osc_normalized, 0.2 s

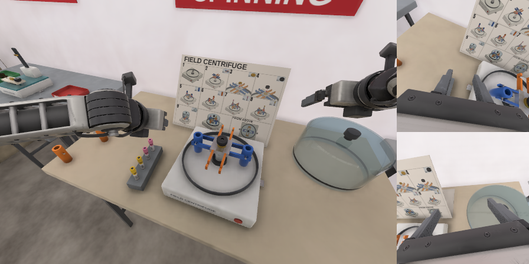R 483 -371 237, 70 -14 -70, -21 -98 0, 110. L 491 117 179, 70 -13 -70, -18 -98 0, 48. Base. Head -1 44. Camera 122 -2 485, 72 -2 -69, -2 -100 0

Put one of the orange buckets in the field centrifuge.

[0.000, 0.000, 0.000, 0.000, 0.000, 0.000, -1.00, 0.088, 0.278, -0.022, -0.008, -0.004, 0.110, 0.14, 0.000, 0.000, 0.000, 0.000, 0.000]
